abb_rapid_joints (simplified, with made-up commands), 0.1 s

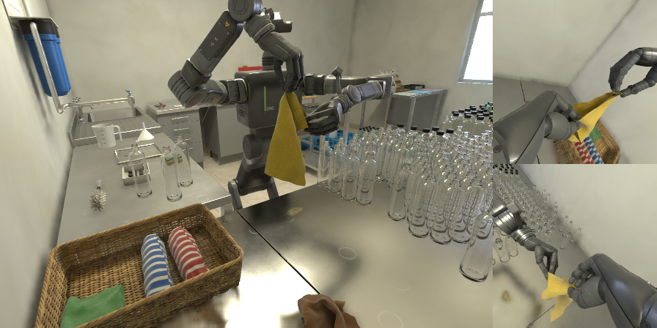R joints 101 45 -57 80 98 -96 8, 492 -228 526, -13 10 -99, 81 59 -4, 5, tips 15 39 123, 21 58 125, 4 59 125, -13 58 122, -28 60 109. L joints 91 24 -91 97 58 -13 114, 486 -160 420, -23 -94 -27, -97 24 0, 0, tips 14 -44 124, 21 -51 126, 3 -48 126, -12 -47 122, -28 -49 109. Torso joints 363. Base. Camera 1111 -641 604, -84 38 -38, 43 90 -4
T_ROB_R: MoveAbsJ [101.3,45.2,-57.0,80.3,97.8,-96.4,7.6], v10, fine, tool0;
T_ROB_R: g_MoveTo 4.8;
T_ROB_R: Set_thumb [15.1,38.7,123.5];
T_ROB_R: Set_index [21.2,58.2,125.1];
T_ROB_R: Set_middle [3.9,58.9,125.1];
T_ROB_R: Set_ring [-12.5,58.4,121.7];
T_ROB_R: Set_little [-27.7,59.6,109.2];
T_ROB_L: MoveAbsJ [90.8,23.6,-91.3,96.6,57.7,-13.5,113.8], v10, fine, tool0;
T_ROB_L: g_MoveTo 0.0;
T_ROB_L: Set_thumb [14.3,-44.2,123.8];
T_ROB_L: Set_index [21.2,-51.4,126.0];
T_ROB_L: Set_middle [2.8,-48.2,125.7];
T_ROB_L: Set_ring [-12.5,-47.1,121.6];
T_ROB_L: Set_little [-27.5,-48.7,109.0];
Set_torso [362.8];
Set_base [0.0,0.0,0.0];

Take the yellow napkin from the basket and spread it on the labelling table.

T_ROB_R: MoveAbsJ [100.2,48.2,-56.1,80.3,98.3,-95.9,12.5], v150, fine, tool0;
T_ROB_R: g_MoveTo 19.5;
T_ROB_R: Set_thumb [15.0,28.3,124.5];
T_ROB_R: Set_index [20.8,63.6,125.2];
T_ROB_R: Set_middle [4.1,63.4,125.1];
T_ROB_R: Set_ring [-12.6,64.0,121.7];
T_ROB_R: Set_little [-27.6,65.3,109.2];
T_ROB_L: MoveAbsJ [95.2,27.2,-93.7,99.2,61.9,-15.0,113.0], v200, fine, tool0;
T_ROB_L: Set_thumb [19.3,-73.2,108.4];
T_ROB_L: Set_index [19.1,-31.0,117.2];
T_ROB_L: Set_middle [4.7,-39.5,120.8];
T_ROB_L: Set_ring [-12.5,-47.3,121.6];
T_ROB_L: Set_little [-27.1,-49.1,108.7];
